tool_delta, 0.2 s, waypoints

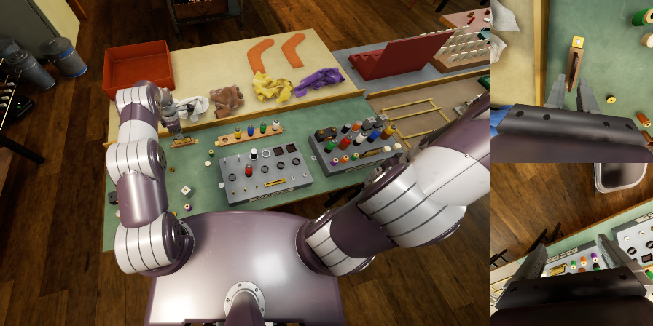R 454 620 256, 1 100 1, -100 1 0, 94. L -305 777 562, 0 100 0, 27 0 -96, 25. Base. Head 0 62. Camera 859, 0 88 47, 100 0 0

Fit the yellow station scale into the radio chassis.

R500500500500500500500 L503503518501499501500 B500500500 E500500
